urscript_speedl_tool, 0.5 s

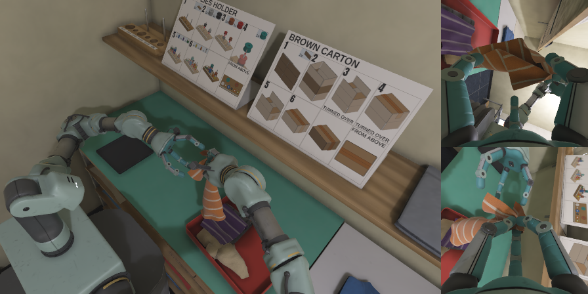R 11 650 572, -33 54 77, 66 -46 60, 1, tips 0 -5 148, 7 6 146, -8 9 148. L -56 734 639, 85 29 -44, 49 -75 45, 114, tips 0 65 147, 56 -33 147, -56 -33 146. Base. Camera 1043, 4 71 70, 100 -6 0

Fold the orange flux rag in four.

speedl(in_tool([0.000, 0.000, 0.000, 0.00, 0.00, 0.00]), a=5) # right
rq_move(185) # right
set_thumb([0.000, 0.000, 0.000]) # right
set_index([0.000, 0.000, 0.000]) # right
set_middle([0.000, 0.000, 0.000]) # right
speedl(in_tool([0.001, 0.001, 0.043, 0.00, 0.00, 0.00]), a=5) # left
rq_move(49) # left
set_thumb([0.000, 0.000, 0.000]) # left
set_index([0.000, 0.000, 0.000]) # left
set_middle([0.000, 0.000, 0.000]) # left
set_base([0.000, 0.000, 0.000])
